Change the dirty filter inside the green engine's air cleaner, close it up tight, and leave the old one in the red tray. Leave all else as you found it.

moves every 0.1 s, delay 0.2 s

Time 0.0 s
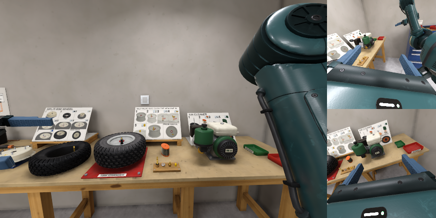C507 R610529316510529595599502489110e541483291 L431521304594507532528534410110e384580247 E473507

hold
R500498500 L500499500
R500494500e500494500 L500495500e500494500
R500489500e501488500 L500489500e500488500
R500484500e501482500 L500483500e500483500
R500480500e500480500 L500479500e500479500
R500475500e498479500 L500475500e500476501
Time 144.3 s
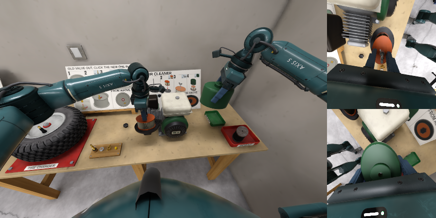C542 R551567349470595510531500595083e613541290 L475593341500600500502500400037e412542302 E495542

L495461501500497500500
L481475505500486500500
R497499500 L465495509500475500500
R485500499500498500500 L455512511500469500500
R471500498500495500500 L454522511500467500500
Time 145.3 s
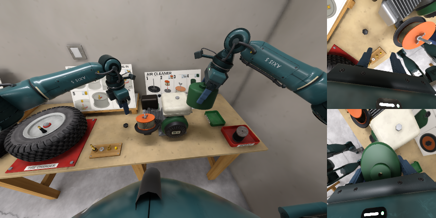C542 R529567347470595506519500598083e602541301 L446594350500600499574500433052e397543294 E495542

R449501496500492500500 L483546520500466500500
R448500496500492500500 L488548521500466500500
R449500496500492501500e463496517 L490547521501467500500
R450501495500492501500e463493515 L492546520501469500500
R449501495501492500500e459494514 L493544520501470500500
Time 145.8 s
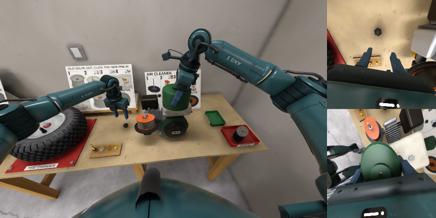C542 R500567344469595500503501600083e583540312 L437621362500600499600500496052e402553296 E495542

R450500496501492500500 L494536517501475500500
R453500496500492500500 L496526512501482500500
R460500496500493501500 L498514507501490500500
R468500497501495501500
R482500498
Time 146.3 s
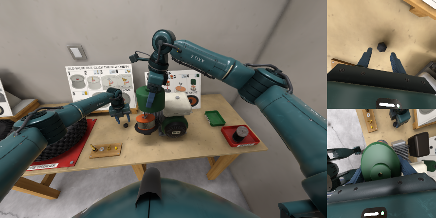C542 R476568342469595496489500599083e561538317 L434635368500600500595500530052e414561299 E495542

R493500499500499500500
hold
hold
hold
R500509500 L500511499
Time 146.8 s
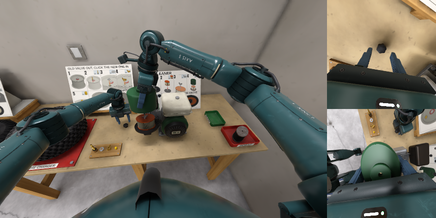C542 R472568341469595496488500599083e557537318 L434635368500600500595500530052e414561299 E495542

R499520500 L501522499
R499529500 L501526499
R500532500 L501520500
R501533499 L500512500
R501532500
R501529500
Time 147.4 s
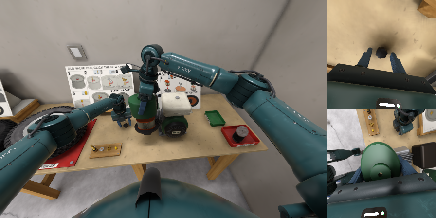C542 R472582341469595496488500599083e558545317 L435645368500600500596500530052e419566299 E495542

R500523500
R500516500
R500510500
R500508500
R500507500
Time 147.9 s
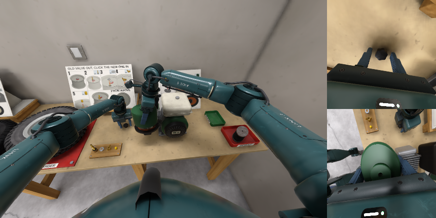C542 R472593341469595496488500599083e559550317 L435645368500600500596500530052e419566299 E495542

R500504500
hold
hold
L500500500500500500460
L500500500500500500460
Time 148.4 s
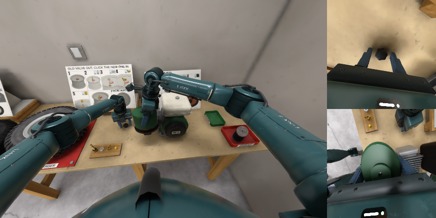C542 R472595342469595496488500599083e559551317 L435645368500600500595500530052e419566299 E495542

R500500500 L500500500500500500460
L500500500500500500461
hold
hold
R500501500
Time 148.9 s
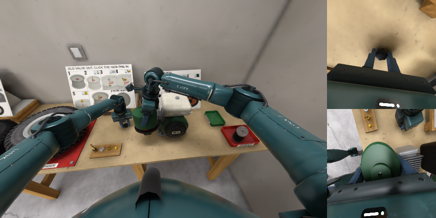C542 R472595342469595496488500599083e559551317 L434645368500600500595500530031e419566299 E495542

R500507500
R500514500
R500515499
R500511500
R501506500
hold
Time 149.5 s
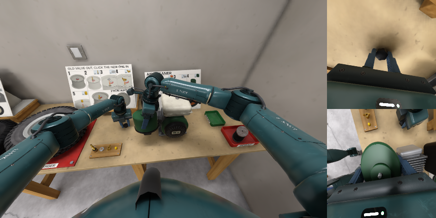C542 R472601341469595496488500599083e559554316 L434645368500600500595500530031e419566299 E495542

hold
hold
R500502500499500500527
hold
R500500500
R500496500
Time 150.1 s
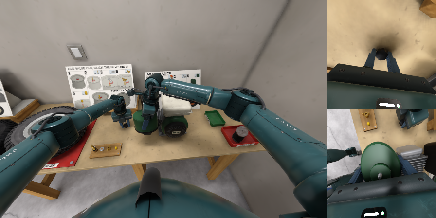C542 R472601342469595496487500599094e559554316 L434645368500600500596500530031e419566299 E495542

R500487500
R500477500
R501466500500501500500
R504461500 L500498500
R516463502501504499500 L500487500
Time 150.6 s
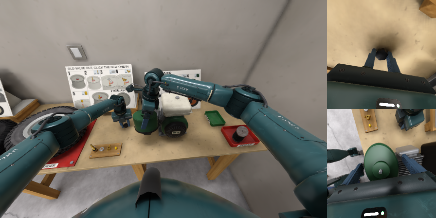C542 R472590341469595496488500599110e559550317 L435645368500600500595500530031e419566299 E495542

R530470504502508498500 L501473500500499500500
R542479505503512498500 L506462499500496500500
R548486506504513498500 L512456498500492500500
R552490506504513498500 L518455497500487500500
R552491506504513498500 L523456497500483500500
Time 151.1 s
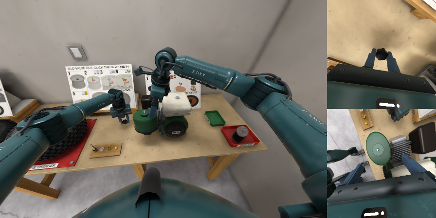C542 R492578344472596507506495600110e573543315 L438628368500600501593500538031e412559299 E495542

R551491505504513498500 L525459496500482499500
R552490506504514498500 L526459496500481499500
R552490506503514498500 L525460496499481500500
R552491506503514498500 L526459496499481500500
R551491505504513497500 L526461494500482499500
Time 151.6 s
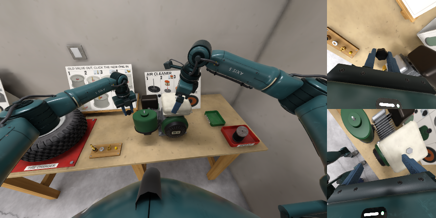C542 R516573347477596519528488595110e595540306 L449608366500600500577500564031e412550301 E495542

R551490505504513497500 L525463491500482499500
R551489505504513498500 L524464486500481500500
R550491505503513498500 L524466482500481500500
R543493504503511498500 L523469477500481500500e498484500
R533494503502509498500 L522471473500481499500
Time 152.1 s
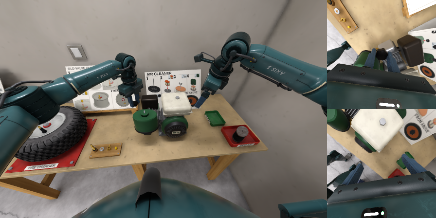C542 R543568350487594530549480585110e610538294 L462589360500600501551500586031e414542303 E495542

R518496502 L522472469499481499500
L521476468499482499500
L518487471499484500500
L514499476499487500500
R500500500 L508510487
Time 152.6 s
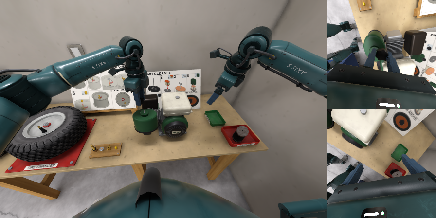C542 R552566351491594533555478580110e614538290 L473575344500600501521500598031e413536302 E495542

L503516496500498499500
L500512500
hold
hold
hold
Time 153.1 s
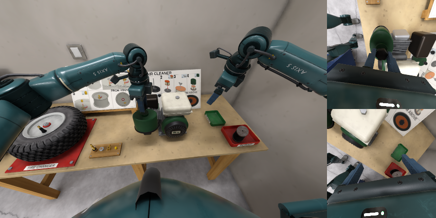C542 R552566351491594533555478580110e614538290 L475580341500600500515500599031e413538302 E495542

hold
L500502501
L500504501500501500500
L500504501500507500500
L500503500500515501500
L500503500500518501500
L500503500500519500500
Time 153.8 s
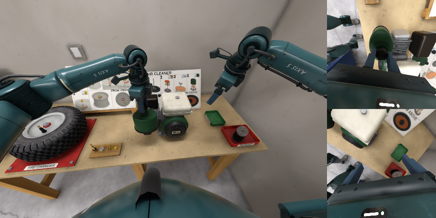C542 R552566351491594533555478580110e614538290 L475581341500600500522500598031e413539302 E495542

L500502500500519500500
L500502500500517500500
L500501500500511500500
hold
L500500500
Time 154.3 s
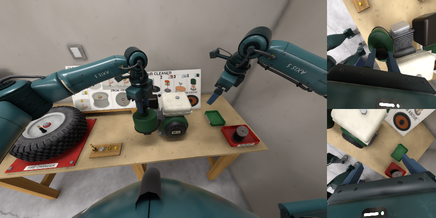C542 R552566351491594533555478580110e614538290 L475583341500600500552500585031e413539302 E495542

hold
hold
L500503500
L500505500500504500500
L500504500500523500500
L500502501500544501500
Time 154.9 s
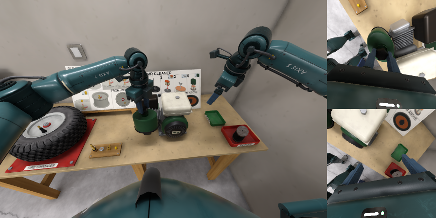C542 R552566351491594533555478580110e614538290 L475584341500600500558500581031e412540302 E495542

L500502501500555501500
L500502501500558501500
L500502501500558501500
L500502501500558501500
L500501501500558501500
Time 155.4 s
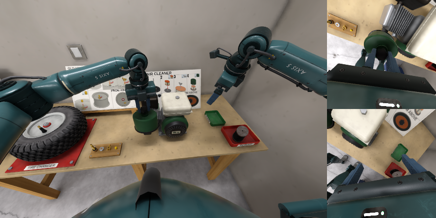C542 R552566351491594533555478580110e614538290 L475584341500600500600500506031e413539302 E495542

L500501501500557501500
L500501501500558501500
L500501501500558501500
L500501501500558501500
L500501501500557500500
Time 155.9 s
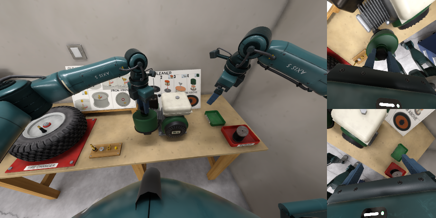C542 R552566351491594533555478580110e614538290 L475584341500600499555499416031e413539302 E495542

L500501501500557500500
L500501501500557500500
L500501501500558501500
L500501501500558501500
L500501501500558501500
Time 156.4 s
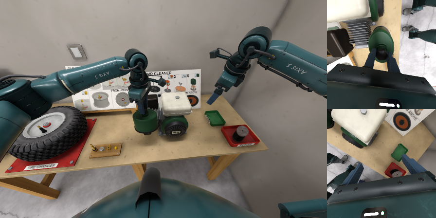C542 R552566351491594533555478580110e614538290 L475584341500600500446500416031e413538302 E495542

L500501501500557501500
L500501501500557501500
L500501501500558501500
L500501501500558501500
L500501501501558501500
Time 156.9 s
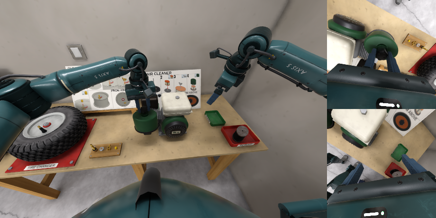C542 R552566351491594533555478580110e614538290 L475584341501600499400501504031e412538302 E495542

L500501501501558502500
L500501501501554502500
L500501501501534501500
hold
hold
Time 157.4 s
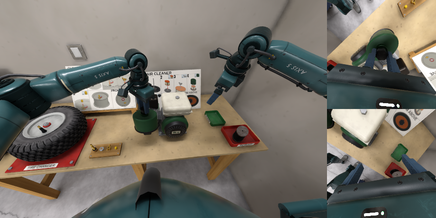C542 R552566351491594533555478580110e614538290 L475584341501600500434501575031e412538302 E495542

hold
L500501501501500501510
L500501501501496501509
L500501500500475500500
L500499499500453499500
L500498499500441499500
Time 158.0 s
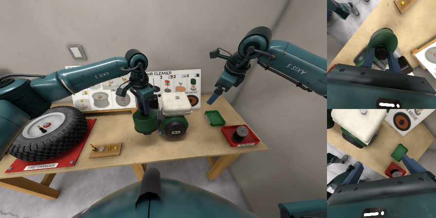C542 R552566351491594533555478580110e614538289 L475584341500600500431500573040e412538302 E495542

L500499500500439500500
L500500500500438500500
L500500500500438499500
L500500500501438499500
L500500500501438499500
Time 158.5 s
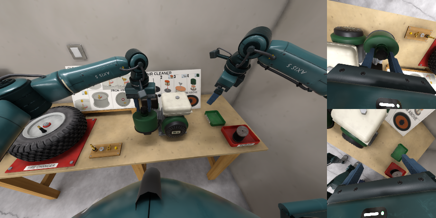C542 R552566351491594533555478580110e614538290 L475584341500600500407500464040e412538302 E495542

L500500500500439499500
L500500500500438499500
L500500500500438499500
L500500500500438499500
L500500500500438499500
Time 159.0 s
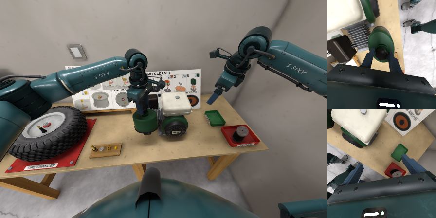C542 R552566351491594533555478580110e614538290 L475584341500600500492500400040e412539302 E495542

L500500500500438500500
L500500500500439500500
L500500500500439499500
L500501500500439499500
L500501500500438500500
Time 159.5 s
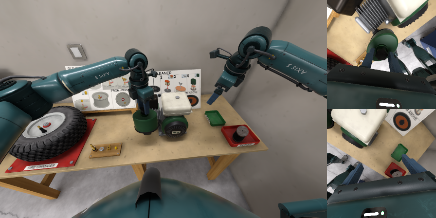C542 R552566351491594533555478580110e614538290 L475584341500600500586500450040e412539302 E495542

L500500500500438500500
L500499500500438499500
L500500500500439499500
L500500500500438500500
L500500500500437500500
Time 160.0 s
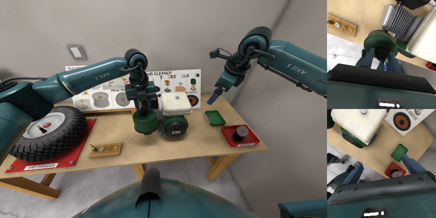C542 R552566351491594533555478580110e614538290 L475584341501600500583500556040e412540302 E495542

L500500500500439500500
L500500500500438499500
L500500500500442499500
L500500500500463500500
hold
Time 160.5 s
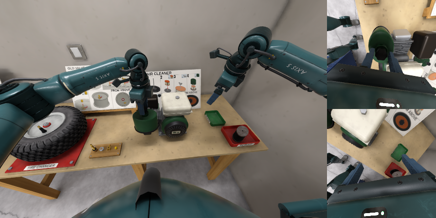C542 R552566351491594533555478580110e614538290 L475584341500600500487500599040e413541302 E495542

L500500500500498500500
hold
hold
L500500500500500500461
hold
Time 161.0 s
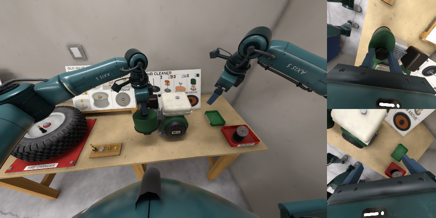C542 R552566351491594533555478580110e614538290 L475584341500600500474500597040e413541302 E495542

hold
hold
L500500500500504500500
L500500500500525500500
L500500500500548500500
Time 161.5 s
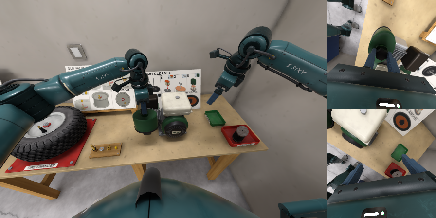C542 R552566351491594533555478580110e614538290 L475584341500600500476500597031e413541302 E495542

L500500500500560501500
L500500500500562501500
L500500500500562501500
L500500500500562501500
L500500500500561501500
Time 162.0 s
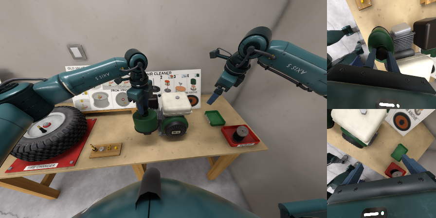C542 R552566351491594533555478580110e614538290 L475584341500600500569500572031e413540302 E495542

L500500500500561501500
L500500500500562501500
L500500500500563501500
L500500500501562501500
L500500500501562502500
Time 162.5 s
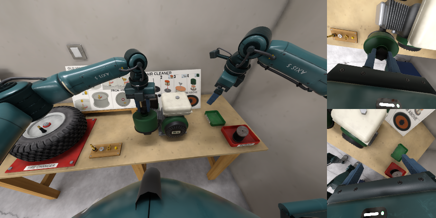C542 R552566351491594533555478580110e614538290 L475584341501600500598499481031e412540302 E495542

L500500500501561502500
L500500500500561502500
L500500500501563502500
L500500500501563501500
L500500500501562501500
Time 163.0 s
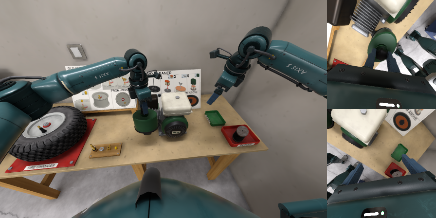C542 R552566351491594533555478580110e614538290 L475584341500600499514499401031e412539302 E495542

L500500501501561501500
L500500501501562501500
L500499501500562501500
L500499500500562501500
L500499500500561500500
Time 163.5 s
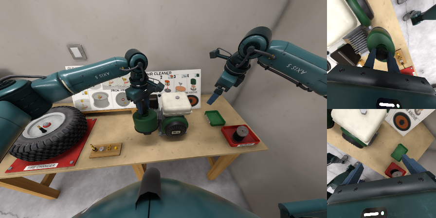C542 R552566351491594533555478580110e614538290 L475584341500600499416500446031e413539302 E495542

L500499500500562501500
L500499501500562501500
L500499501500563501500
L500499501501558501500
L500499501501537501500
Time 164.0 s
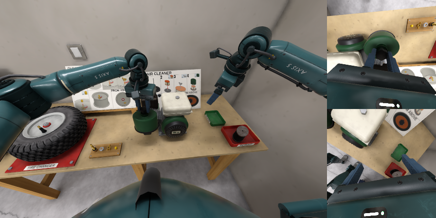C542 R552566351491594533555478580110e614538290 L476584341500600500414501552031e412538302 E495542

L500499501501514501500
hold
hold
L500500501501500501510
L500500501501496501509
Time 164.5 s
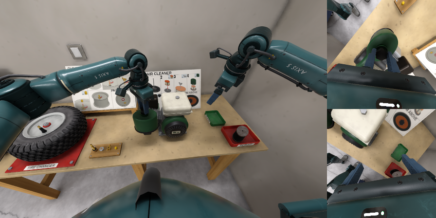C542 R552566351491594533555478580110e614538290 L475584341501600500436501577031e412538302 E495542

L500500500500475501500
L500500499500452500500
L500500500500441499500
L500501500500439499500
L500501500500438500500
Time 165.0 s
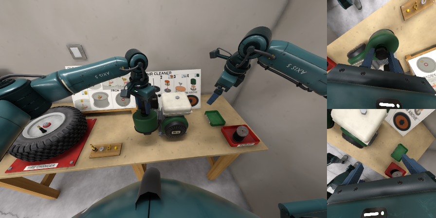C542 R552566351491594533555478580110e614538290 L476584341500600500405500531040e412538302 E495542

L500500500500439500500
L500500500500437499500
L500500500501438499500
L500500500501439499500
L500500500500439499500
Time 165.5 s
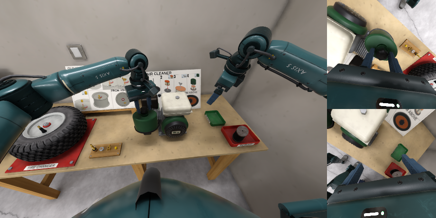C542 R552566351491594533555478580110e614538290 L475584341500600500432500427040e413539302 E495542

L500500500500438499500
L500500500500438500500
L500500500500439500500
L500500500500438499500
L500500500500438499500
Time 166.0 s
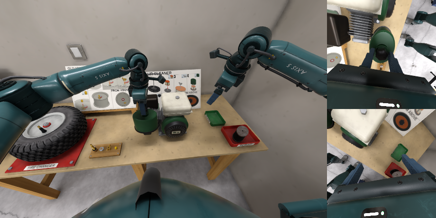C542 R552566351491594533555478580110e614538290 L476584341500600500536500407040e413539302 E495542

L500500500500438499500
L500500500500438500500
L500500500500438500500e500497500
L500500500501438499500
L499500500501438499500
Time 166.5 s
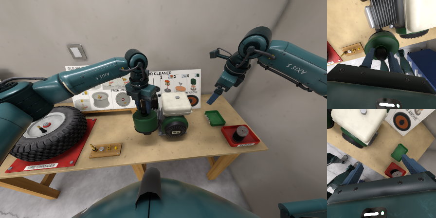C542 R552566351491594533555478580110e614538290 L476584341500600500600500493040e413540302 E495542

L500501500500438499500
L500500500500439499500
L501500500500439500500
R500500500 L500500500500438500500
L500500500500439499500
